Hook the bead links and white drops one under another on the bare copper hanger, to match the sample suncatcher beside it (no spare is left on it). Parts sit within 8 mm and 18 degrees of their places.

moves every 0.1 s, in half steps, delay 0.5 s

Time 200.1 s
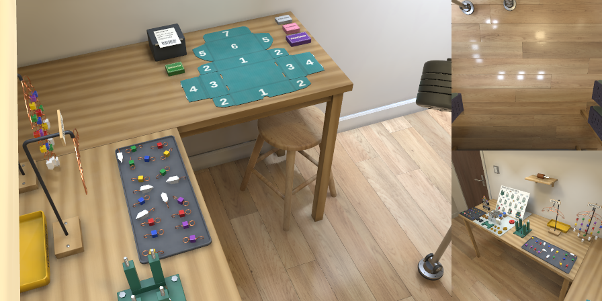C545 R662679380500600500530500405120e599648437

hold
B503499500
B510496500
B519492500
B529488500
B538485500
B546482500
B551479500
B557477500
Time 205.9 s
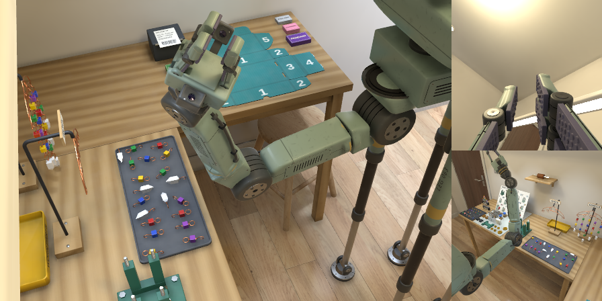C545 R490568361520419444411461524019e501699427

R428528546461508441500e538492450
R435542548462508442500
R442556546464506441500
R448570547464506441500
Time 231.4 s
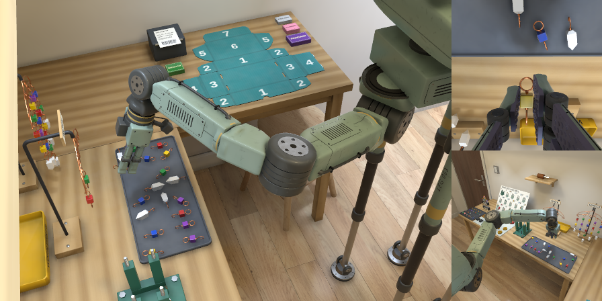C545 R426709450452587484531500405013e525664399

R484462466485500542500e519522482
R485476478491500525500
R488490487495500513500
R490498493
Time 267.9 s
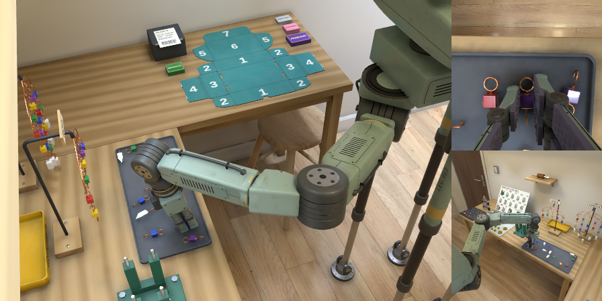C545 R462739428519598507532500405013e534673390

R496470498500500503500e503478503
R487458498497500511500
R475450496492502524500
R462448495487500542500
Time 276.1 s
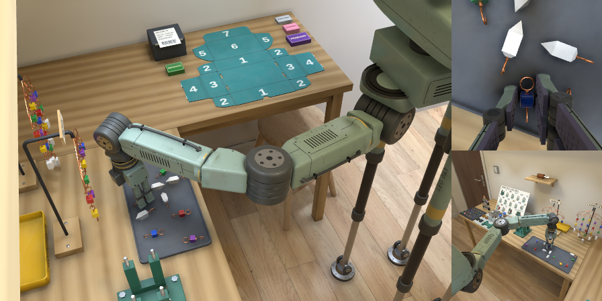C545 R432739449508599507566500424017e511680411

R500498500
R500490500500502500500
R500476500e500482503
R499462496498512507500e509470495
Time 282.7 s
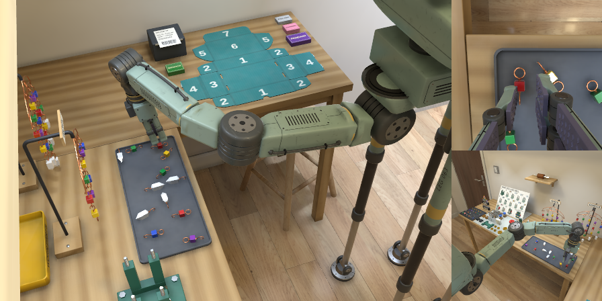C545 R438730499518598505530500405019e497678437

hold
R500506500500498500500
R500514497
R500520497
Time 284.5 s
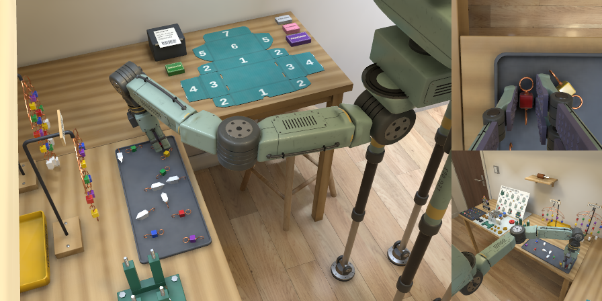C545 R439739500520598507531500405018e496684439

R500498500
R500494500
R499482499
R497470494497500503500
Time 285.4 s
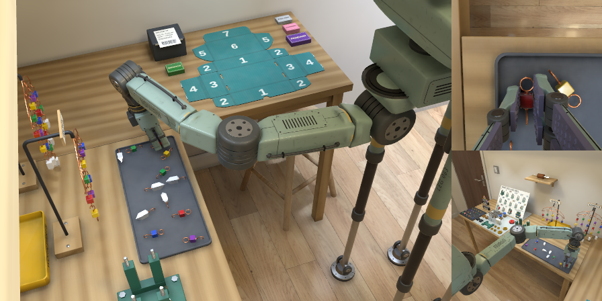C545 R439738500520598507531500405013e496683439

R470446410478500567500e566446413
R469448409477500569500e569452421
R467446404477500571500e573460426
R467448404477500571500
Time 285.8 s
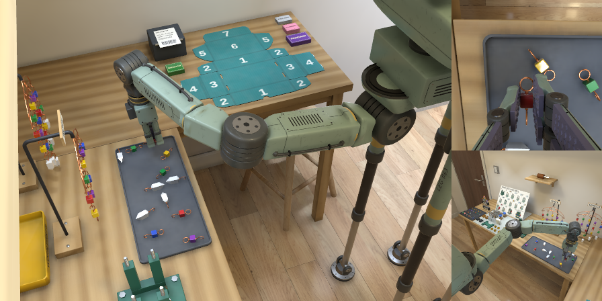C545 R436728492502600500531500405013e500674430

R466450406477500571500
R464452413478500570500e551508449
R464456418480500566500e539522457
R469466435484500550500e525528468
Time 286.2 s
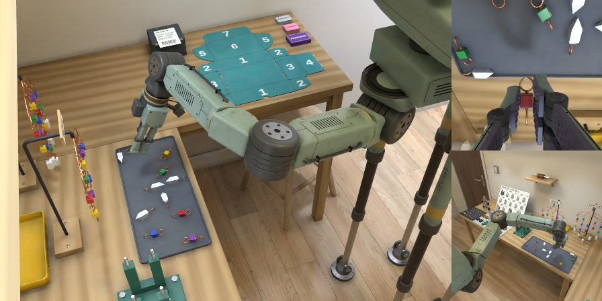C545 R429716472453587484531500405013e514663411

R474478455489500535500e512526481
R481488474
R489498488497500506500
R493500496499500501500
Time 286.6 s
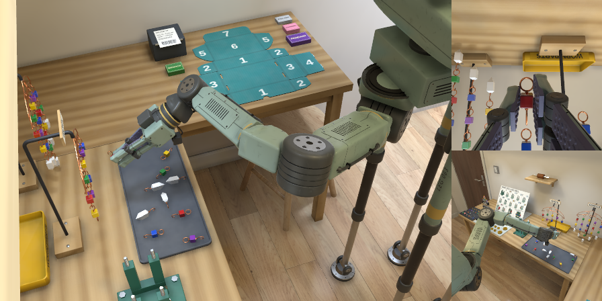C545 R422704450414543472531500405013e530662396

R496500498
hold
hold
hold
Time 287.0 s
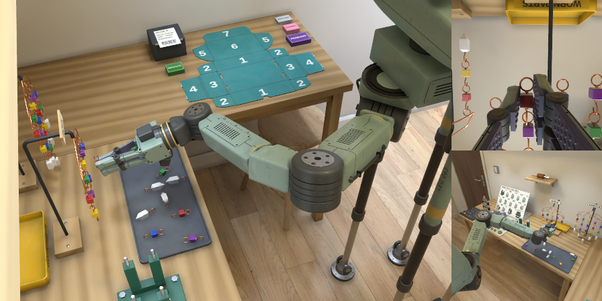C545 R417700442407522470531500405013e531665394

R496496498
R492492497501500501500
R487492495
R485494495
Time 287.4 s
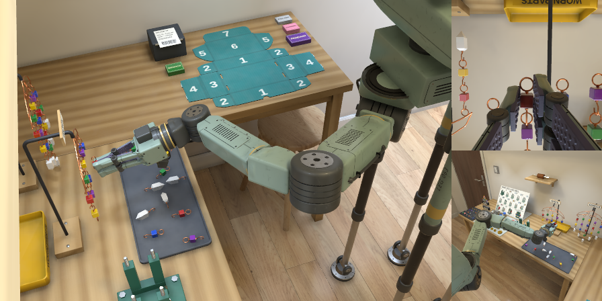C545 R416700441407521470531500405013e531666394

R486496497
R486498497
R489504497499500501500
R492508497
R494510497e497500503
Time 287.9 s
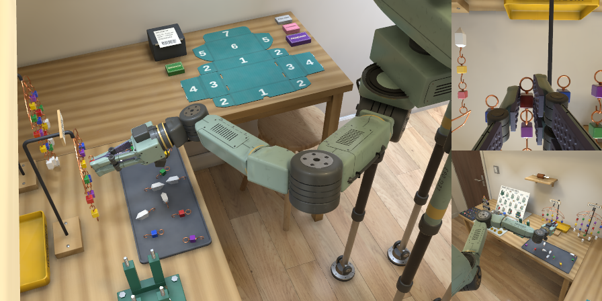C545 R415698441407521470531500405013e531666394

R499510499
hold
R500502500
hold
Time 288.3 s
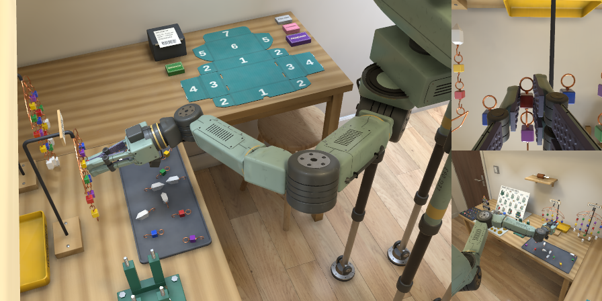C545 R412698440407521470531500405013e530667394

hold
R500500500500500500510
R500500500500500500506
hold
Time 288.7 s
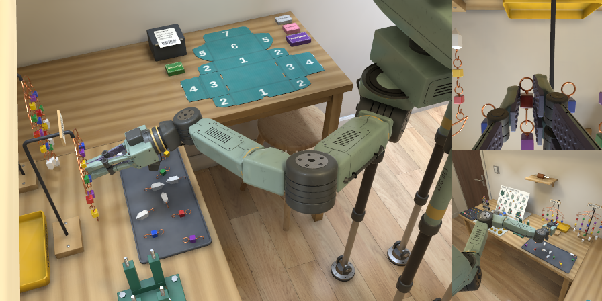C545 R411700440407520470531500405013e529667395

hold
hold
hold
R503500500
R511500503
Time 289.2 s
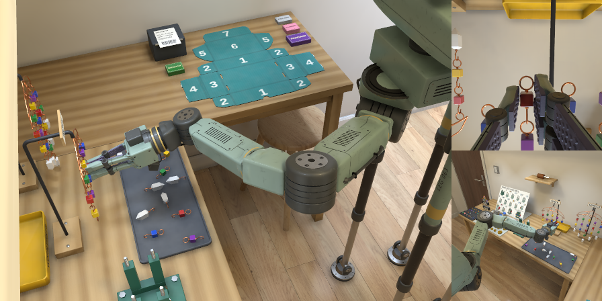C545 R411700440407520470531500405018e529667395

R518500505
R518500508499500496500
R518502510496500490500
R519502515492502480500
R518504522487504466500e498472510
R512506527477510450500e487486515
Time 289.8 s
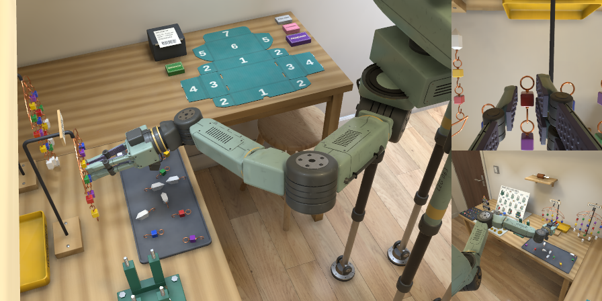C545 R413700440407520470531500405019e530667394

R506512533469518438500e474494525
R502518542461526432500e462488539
R500520547455536429500e450492549
R500522550457546428500e447494555
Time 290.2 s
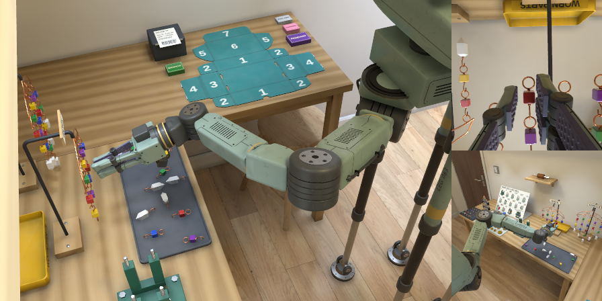C545 R416701442409526470530495405019e531664395

R499526548461552430500
R497526549465560434500
R499524551471566434500
R497524549478570436500
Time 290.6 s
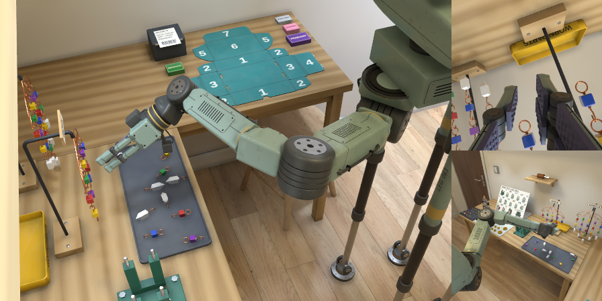C545 R418703449423556471510465407019e525661400

R497528549482576437500
R497530549489578442500
R497528549496580449500e459520585
R500528550500580459500e469514576
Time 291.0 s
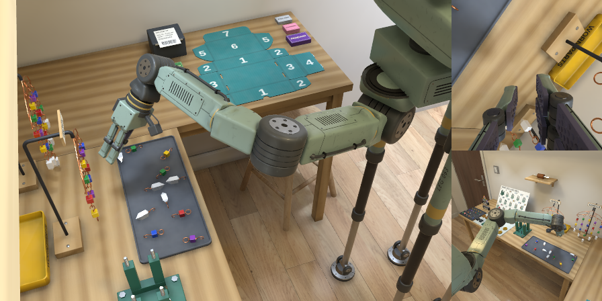C545 R417708460449583475454449427019e514660413

R500526550501580472500e478516559
R501528548500582483500
R503530550500582492500
R501528548500578497500
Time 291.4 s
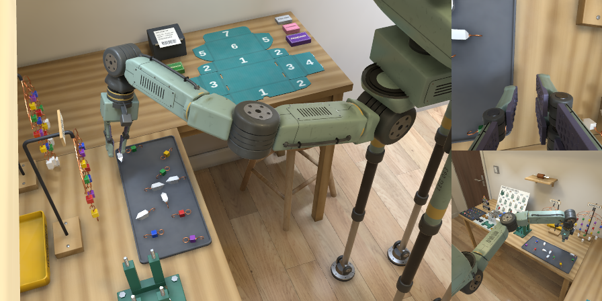C545 R417714471480597483407476472019e503665430

R503528550500576500500e499514501
R503526544501568501500e497512500
R503522538501558501500e496518501
R503520530500544500500
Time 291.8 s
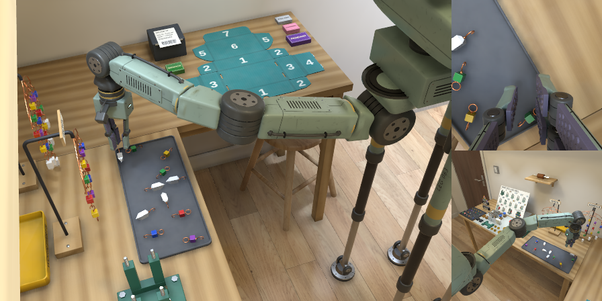C545 R417720481496599490405499531019e497669443

R501518524500532500500
R501516516500518500500
R500516508500508500500
R500514503500504500500
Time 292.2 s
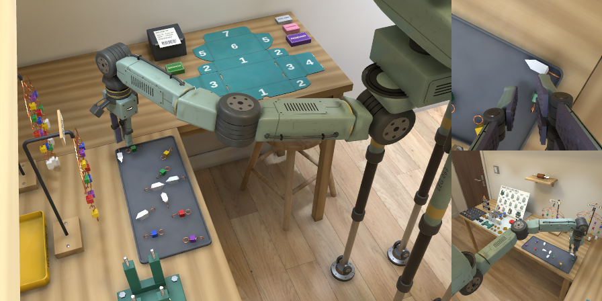C545 R417726492492599493435500576019e496672444

R500512500
R500508497
R499506499
hold
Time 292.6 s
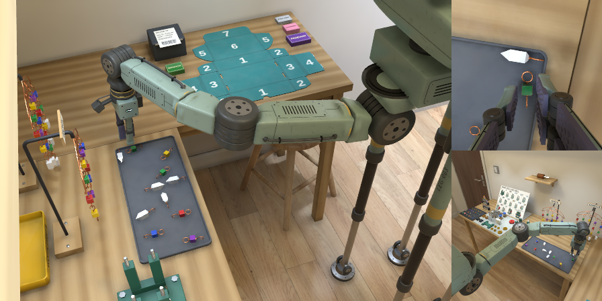C545 R418730497491599495456500590019e495676446

hold
hold
R501506499
R501512499
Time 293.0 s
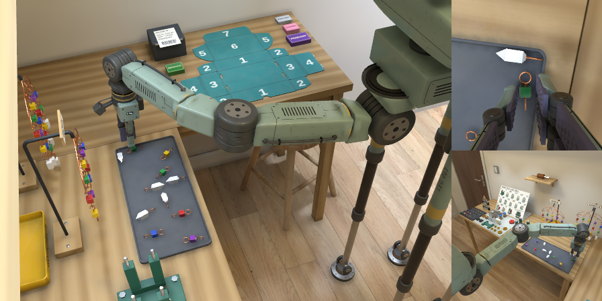C545 R418732497491599495458500591019e495677445

R501518499501498501500
R501522499
R501520499
R500514500
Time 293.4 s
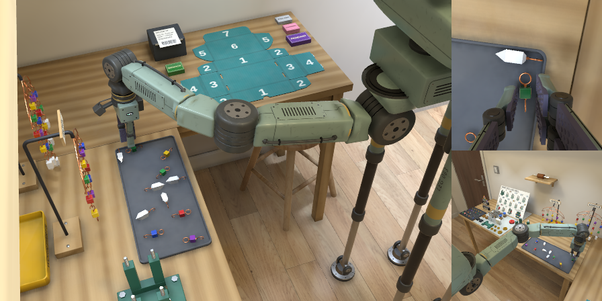C545 R418733497491599495458500591019e495677446

R500508500
hold
hold
hold
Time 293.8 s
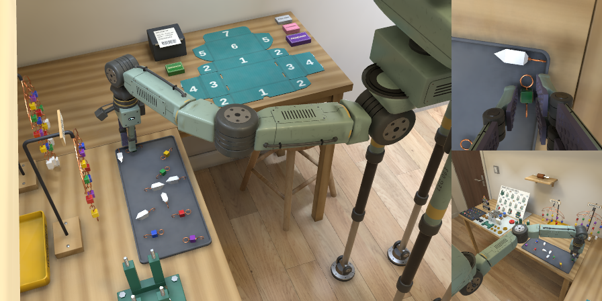C545 R418737497490599496457499590019e495679444

R500500500500500500491
hold
hold
hold
R500500500500500500495
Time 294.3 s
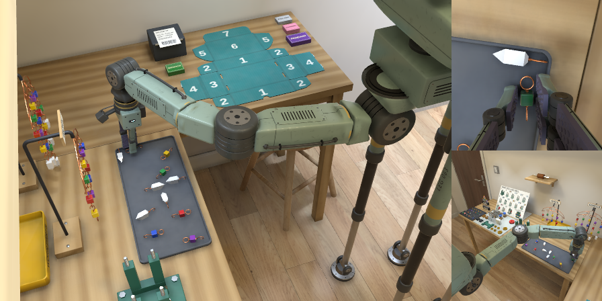C545 R418738497490599496457499590019e495680444

hold
hold
hold
R500498500
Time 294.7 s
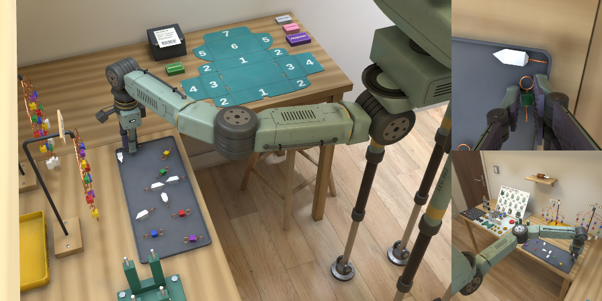C545 R418738497490599496457499590013e495680444

hold
R500490500
R500482500
R499474499500498500500
R499472496500494500500
R499474490500486500500e503480500
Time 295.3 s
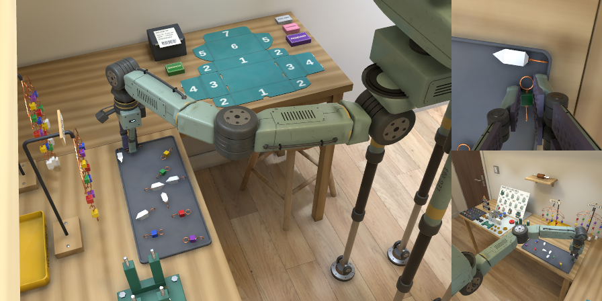C545 R418738497490599496457500590013e495680444

R499478484500476500500
R498478477500462500500
R497476470500446500500
R495476463500434500500
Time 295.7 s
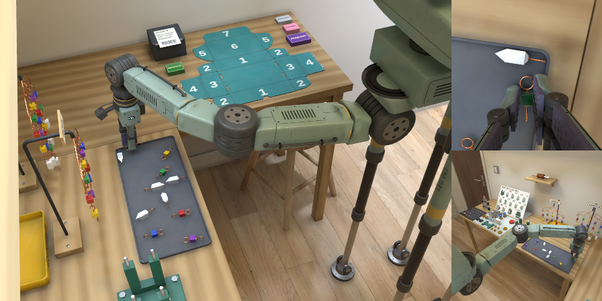C545 R418735497490599496456499590013e495679444

R496474460499426501500e504482499
R494472459498418510500e506476489
R497472459498416518500e514474471
R498474458499416531500e521474450
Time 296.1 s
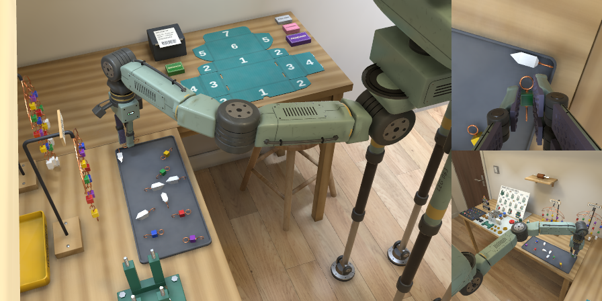C545 R418730494491599494441499581013e496676444

R500472459500418544500e530468436
R501472460507418554500e536468427
R501472458512418563500e540470426
R501476458519426564500e540478432
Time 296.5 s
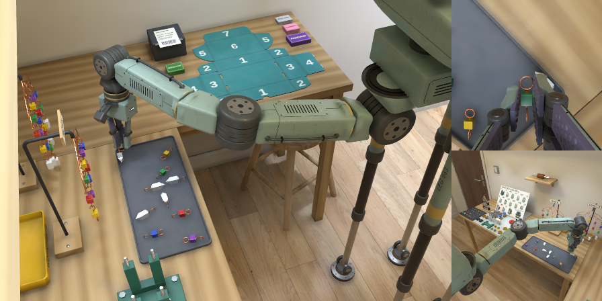C545 R416723484491599488405495531013e497671440

R500476459528428567500e540488435
R500476459536432570500e539502436
R501476458542438573500e536516439
R500478459547446574500e534530440
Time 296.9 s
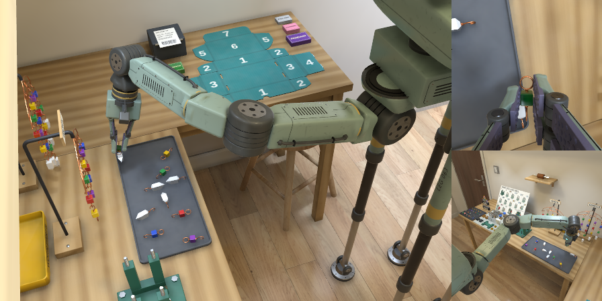C545 R417717475467592479412462471013e505664426

R498478458550454574500
R497480459552464575500
R498484463547474574500e527578453
R497488470540484566500e522580465
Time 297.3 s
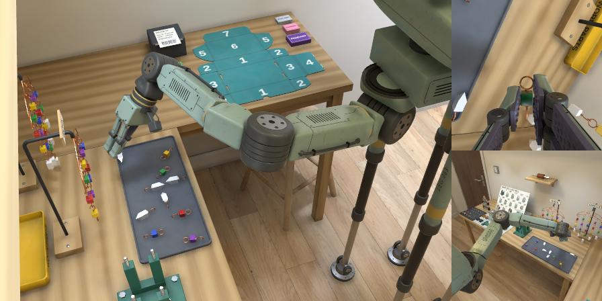C545 R417712467441575472458441431013e511663415

R494490476531490556500e516578476
R491494481520494542500e510560485
R490498487511498526500e504534493
R492502491505500514500
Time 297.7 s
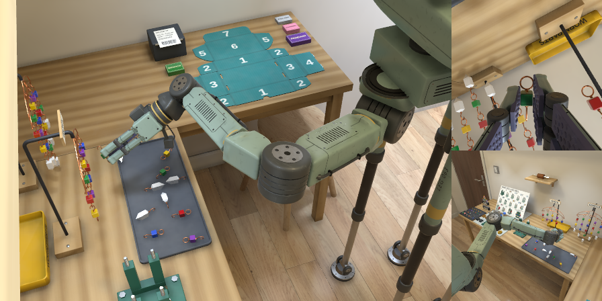C545 R417707457414542469518469407013e520677400

R492500494
R492500497
hold
hold
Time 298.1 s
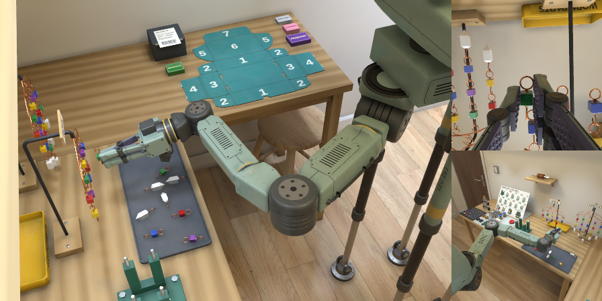C545 R416705453406514469531497405013e523689396

hold
R496494498
R490490495500498500500
R487488495
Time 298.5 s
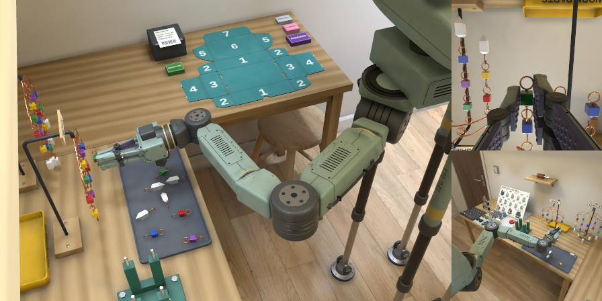C545 R414705452405511469531500405013e523690396

R486490494
R486492494e497492503
R487498495e497494503
R489504497e496498501
R492508497501500501500
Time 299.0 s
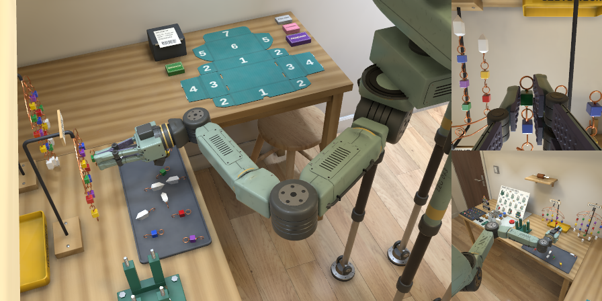C545 R413704451406511469531500405013e523690397

R494508497
R497510500
hold
hold
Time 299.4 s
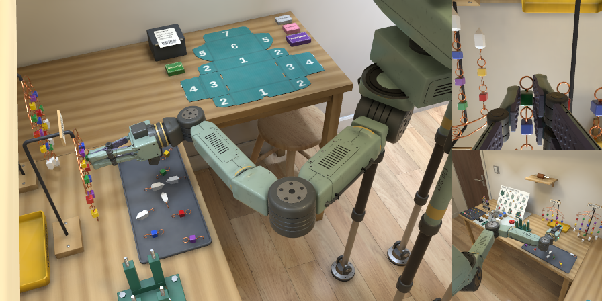C545 R410703450406511469532500405013e522689397

hold
R501500499500500500510
R500500500500500500506
R500500500
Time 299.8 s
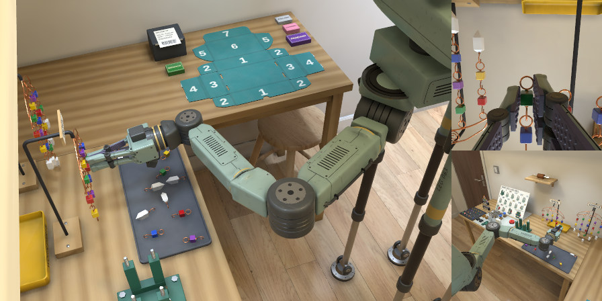C545 R409705450406510469532501405013e522690398

hold
hold
hold
R507500502
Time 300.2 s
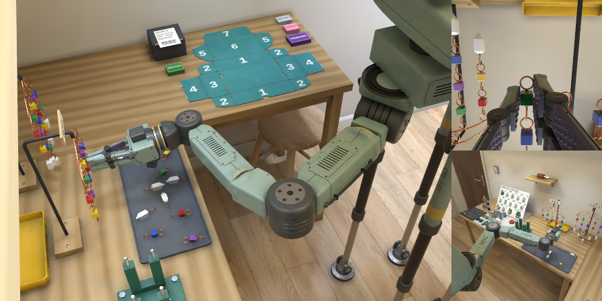C545 R409705450406510469532501405014e522691398

R514500503
R518500505499500499500
R520500506496500496500
R521502505490500487500
R523506503485498476500
R521508499476500462500e498438504
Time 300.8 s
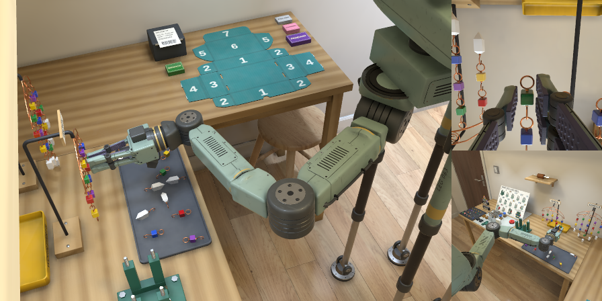C545 R409705450406510469532501405019e522691397

R520510498465504448500e497416511
R520514492454508436500e495404521
R519520491448514431500e495412527
R516522488447524426500e496418531
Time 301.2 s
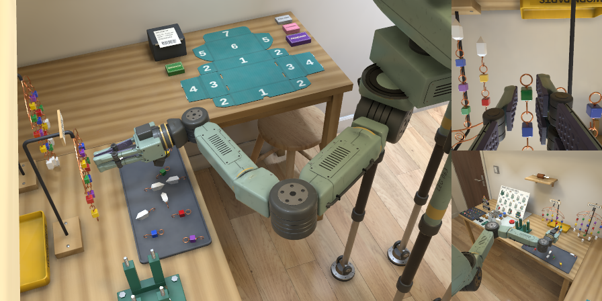C545 R414706451407515468531494405019e523687397

R516522488446532425500e495444527
R517522486450540426500e494476517
R516524488453546426500e491486517
R516526485457554428500e487504512
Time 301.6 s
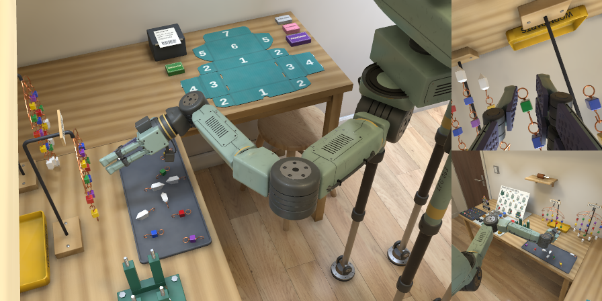C545 R418708450415537464521462410019e522673399

R517524486462560431500e490510507
R517526484468568431500e494502505
R516526485475572436500
R517526484481576439500
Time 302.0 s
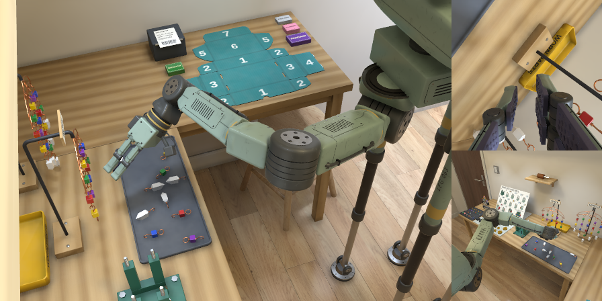C545 R422713447437567461466431436019e521661405

R516526485488576443500
R515526483494580447500
R516526482499582455500e502520490
R517526484501576469500e509516483
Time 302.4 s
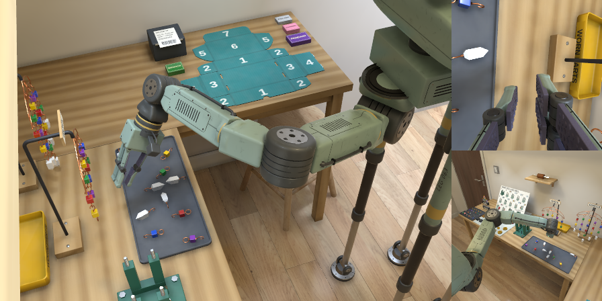C545 R425718445456583464419446475019e519662406

R516522485501568480500e515516478
R516522488500556489500e516518476
R513520490500542494500e518516478
R509518495501530499500e513516482
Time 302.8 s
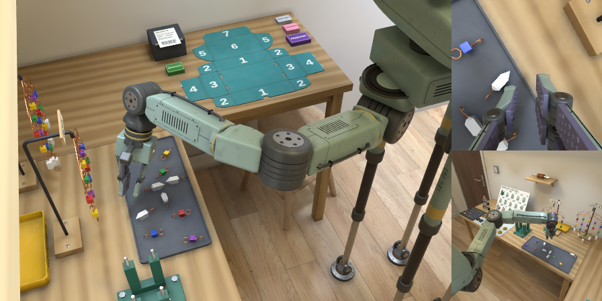C545 R429723441477594475406485531019e518665406

R504516496500516500500e509510489
R503516497500506500500
R500514500500502500500
R500510500
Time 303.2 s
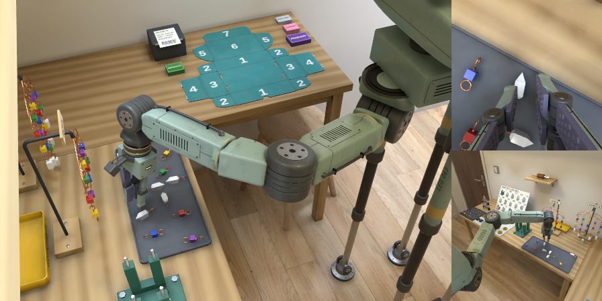C545 R432728438484598485431500573019e520668402

R500508500
hold
hold
hold
